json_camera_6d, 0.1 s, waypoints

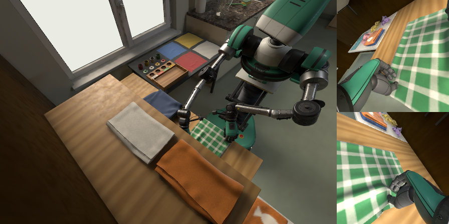R 120 211 989, 7 61 79, -1 79 -61, 18, tips 15 31 124, 21 64 125, 4 64 125, -13 59 122, -28 61 109. L 376 171 1000, 5 61 79, -1 -79 61, 12, tips 16 -34 124, 21 -61 126, 4 -61 125, -12 -56 122, -27 -58 110. Base. Camera 949, -6 -58 -81
{"right": {"position": [0.120, 0.211, 0.989], "rotation": [0.997, -0.037, -0.064, -0.009, 0.794, -0.608], "gripper": 0.018, "thumb": [0.015, 0.031, 0.124], "index": [0.021, 0.064, 0.125], "middle": [0.004, 0.064, 0.125], "ring": [-0.013, 0.059, 0.122], "little": [-0.028, 0.061, 0.109]}, "left": {"position": [0.376, 0.171, 1.000], "rotation": [-0.999, 0.039, 0.033, -0.011, -0.793, 0.609], "gripper": 0.012, "thumb": [0.016, -0.034, 0.124], "index": [0.021, -0.061, 0.126], "middle": [0.004, -0.061, 0.125], "ring": [-0.012, -0.056, 0.122], "little": [-0.027, -0.058, 0.110]}, "base": [0.000, 0.000, 0.000]}

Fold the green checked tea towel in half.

{"right": {"position": [0.120, 0.208, 0.992], "rotation": [0.997, -0.030, -0.072, -0.020, 0.794, -0.608], "gripper": 0.020, "thumb": [0.015, 0.029, 0.124], "index": [0.021, 0.064, 0.125], "middle": [0.004, 0.064, 0.125], "ring": [-0.013, 0.059, 0.122], "little": [-0.028, 0.061, 0.109]}, "left": {"position": [0.377, 0.169, 1.003], "rotation": [-0.999, 0.034, 0.040, -0.003, -0.792, 0.610], "gripper": 0.014, "thumb": [0.015, -0.032, 0.124], "index": [0.021, -0.062, 0.126], "middle": [0.004, -0.062, 0.125], "ring": [-0.012, -0.056, 0.122], "little": [-0.027, -0.058, 0.110]}, "base": [0.000, 0.000, 0.000]}
